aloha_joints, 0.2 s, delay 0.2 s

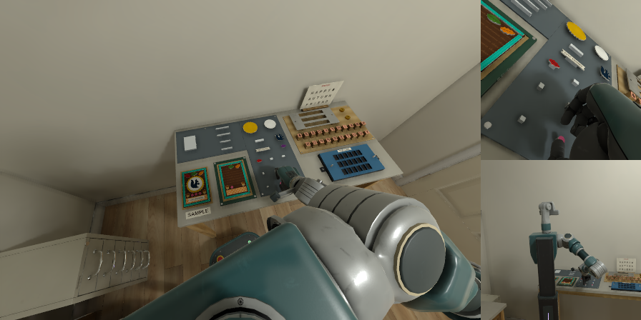R joints -56 35 12 135 2 -46 46, 256 -300 18, 5 0 -100, 97 -26 5, 11, tips 17 29 107, 17 65 108, 7 43 74, -10 40 65, -22 39 59. Torso joints 787. Base. Head -28 60. Camera 108 -36 667, 44 -23 -87, -46 -89 0
[-0.973, 0.619, 0.205, 2.348, 0.039, -0.807, 0.798, 0.11, 0.017, 0.029, 0.107, 0.017, 0.065, 0.108, 0.007, 0.043, 0.074, -0.010, 0.040, 0.065, -0.022, 0.039, 0.059, 0.787, 0.000, 0.000, 0.000, -0.483, 1.055]

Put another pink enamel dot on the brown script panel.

[-0.979, 0.622, 0.203, 2.312, 0.018, -0.767, 0.810, 0.11, 0.017, 0.029, 0.107, 0.017, 0.065, 0.109, 0.007, 0.043, 0.074, -0.010, 0.040, 0.066, -0.021, 0.039, 0.059, 0.786, 0.000, 0.000, 0.000, -0.482, 1.055]
